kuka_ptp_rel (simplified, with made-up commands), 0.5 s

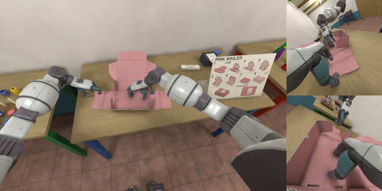R joints 41 33 -50 93 61 -58 -28, 627 -57 803, 0 0 -100, 42 91 0, 71, tips 22 13 153, 30 105 154, 6 103 154. L joints 44 35 -35 67 97 -82 -88, 671 243 828, -1 -24 -97, 7 97 -24, 35, tips 23 -20 140, 23 -96 141, 9 -54 93. Torso joints 562. Base. Head -9 54. Camera 106 -11 1532, 58 -10 -81, -16 -99 0

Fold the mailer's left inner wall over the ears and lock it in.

R: GRIP(71.1)
L: PTP_REL {A1 -0.13, A2 -0.36, A3 -0.07, A4 -0.70, A5 -0.18, A6 0.20, A7 -0.61}
L: GRIP(35.1)
